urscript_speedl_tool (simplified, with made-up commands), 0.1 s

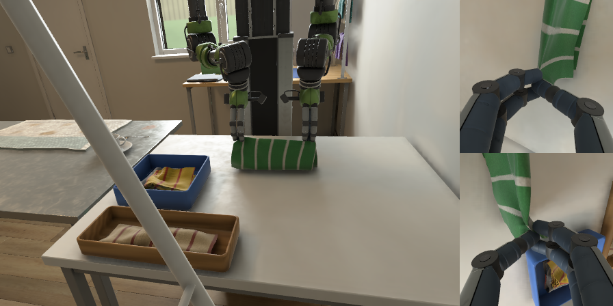R 3 330 830, -8 92 -39, -17 -40 -90, 0, tips 0 -5 144, 12 4 147, -12 -1 144. L 208 331 790, -8 92 -39, 17 40 90, 0, tips 0 3 141, 12 -2 143, -12 1 145. Base. Camera 451, -3 42 91, 100 7 0

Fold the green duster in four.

right: speedl(in_tool([0.000, 0.056, 0.059, 0.13, 0.00, 0.00]), a=5)
right: rq_move(255)
right: set_thumb([0.000, 0.000, 0.000])
right: set_index([0.000, 0.000, 0.000])
right: set_middle([0.000, 0.000, 0.000])
left: speedl(in_tool([0.001, -0.059, 0.060, -0.14, -0.03, 0.01]), a=5)
left: rq_move(255)
left: set_thumb([0.000, 0.000, 0.000])
left: set_index([0.000, 0.000, 0.000])
left: set_middle([0.000, 0.000, 0.000])
set_base([0.000, 0.000, 0.00])
